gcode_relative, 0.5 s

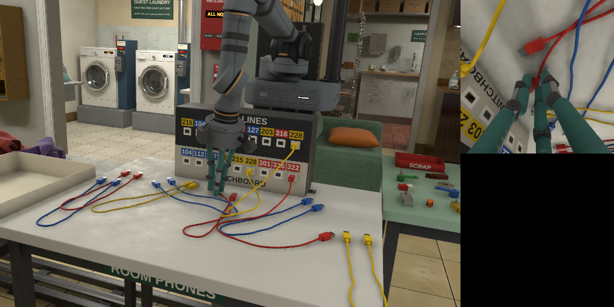R 464 -62 19, -13 -13 -98, 91 37 -17, 19. Base. Camera 1434 292 396, -92 -30 -26, -32 94 5

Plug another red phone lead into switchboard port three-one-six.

G91 G1 X-0.6 Y5.5 Z41.9 A0.0 B0.0 C-4.0 S10.1
